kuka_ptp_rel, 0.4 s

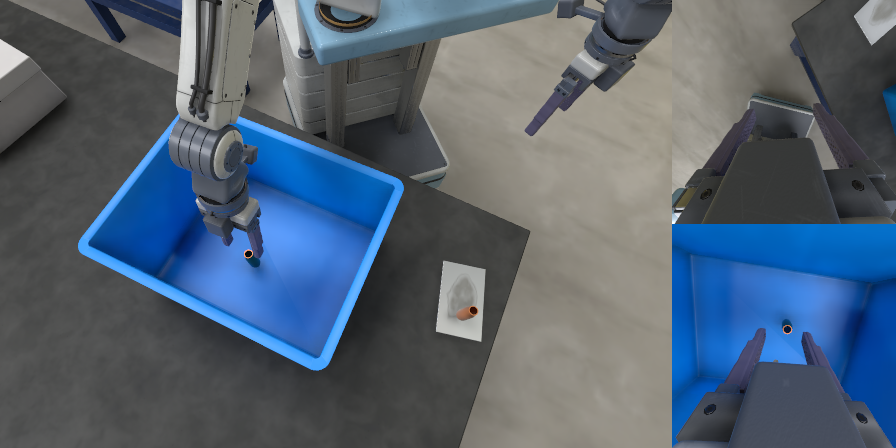R joints 39 40 97 1 33 -1, 673 -504 138, 14 -11 -98, -63 -78 0, 50. L joints -17 17 116 0 47 37, 632 78 227, 0 0 -100, 34 -94 0, 80. Torso joints 648. Camera 907 -406 714, -36 12 -93, 30 95 0

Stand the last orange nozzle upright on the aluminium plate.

R: PTP_REL {A1 0.32, A2 2.35, A3 0.00, A4 0.48, A5 -2.18, A6 -0.78}
